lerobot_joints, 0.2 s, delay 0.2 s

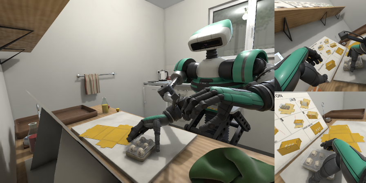R joints 70 -10 -73 60 -6 -84 139, 660 126 894, 66 33 -68, 52 -85 10, 96, tips 15 -12 123, 21 106 124, 4 106 125, -13 107 122, -28 104 102. L joints 28 50 3 100 96 -50 -38, 595 297 1024, 51 -41 -75, -59 47 -66, 41, tips 15 -19 124, 21 -75 125, 4 -75 125, -12 -76 122, -28 -78 109. Torso joints 219. Base. Camera 877 510 1162, -46 -87 -16, -88 48 -5
{"right_j1.pos": 70.2, "right_j2.pos": -9.9, "right_j3.pos": -73.4, "right_j4.pos": 59.9, "right_j5.pos": -5.8, "right_j6.pos": -83.7, "right_j7.pos": 139.5, "right_grip.pos": 100, "right_thumb_x.pos": 15.0, "right_thumb_y.pos": -12.1, "right_thumb_z.pos": 123.0, "right_index_x.pos": 21.1, "right_index_y.pos": 105.7, "right_index_z.pos": 124.2, "right_middle_x.pos": 4.0, "right_middle_y.pos": 106.4, "right_middle_z.pos": 125.3, "right_ring_x.pos": -12.5, "right_ring_y.pos": 106.8, "right_ring_z.pos": 121.6, "right_little_x.pos": -28.1, "right_little_y.pos": 104.5, "right_little_z.pos": 102.2, "left_j1.pos": 27.8, "left_j2.pos": 50.4, "left_j3.pos": 2.8, "left_j4.pos": 99.6, "left_j5.pos": 96.3, "left_j6.pos": -50.0, "left_j7.pos": -38.1, "left_grip.pos": 43, "left_thumb_x.pos": 15.2, "left_thumb_y.pos": -18.5, "left_thumb_z.pos": 124.2, "left_index_x.pos": 21.0, "left_index_y.pos": -74.8, "left_index_z.pos": 125.4, "left_middle_x.pos": 4.1, "left_middle_y.pos": -75.2, "left_middle_z.pos": 125.1, "left_ring_x.pos": -12.4, "left_ring_y.pos": -76.0, "left_ring_z.pos": 121.7, "left_little_x.pos": -27.5, "left_little_y.pos": -77.7, "left_little_z.pos": 109.1, "t1.pos": 218.6, "forward.pos": 0.0, "left.pos": 0.0, "turn_left.pos": 0.0}

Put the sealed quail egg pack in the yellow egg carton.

{"right_j1.pos": 70.1, "right_j2.pos": -9.9, "right_j3.pos": -73.3, "right_j4.pos": 60.0, "right_j5.pos": -5.7, "right_j6.pos": -83.7, "right_j7.pos": 139.4, "right_grip.pos": 86, "right_thumb_x.pos": 15.0, "right_thumb_y.pos": -0.6, "right_thumb_z.pos": 124.2, "right_index_x.pos": 21.1, "right_index_y.pos": 94.2, "right_index_z.pos": 125.4, "right_middle_x.pos": 4.0, "right_middle_y.pos": 93.6, "right_middle_z.pos": 125.3, "right_ring_x.pos": -12.5, "right_ring_y.pos": 93.9, "right_ring_z.pos": 121.7, "right_little_x.pos": -28.0, "right_little_y.pos": 95.8, "right_little_z.pos": 106.6, "left_j1.pos": 27.8, "left_j2.pos": 50.4, "left_j3.pos": 2.8, "left_j4.pos": 99.6, "left_j5.pos": 96.3, "left_j6.pos": -50.0, "left_j7.pos": -38.1, "left_grip.pos": 44, "left_thumb_x.pos": 15.4, "left_thumb_y.pos": -18.3, "left_thumb_z.pos": 124.2, "left_index_x.pos": 21.0, "left_index_y.pos": -74.8, "left_index_z.pos": 125.4, "left_middle_x.pos": 4.1, "left_middle_y.pos": -75.4, "left_middle_z.pos": 125.2, "left_ring_x.pos": -12.5, "left_ring_y.pos": -76.2, "left_ring_z.pos": 121.6, "left_little_x.pos": -27.5, "left_little_y.pos": -77.6, "left_little_z.pos": 109.1, "t1.pos": 218.7, "forward.pos": 0.0, "left.pos": 0.0, "turn_left.pos": 0.0}
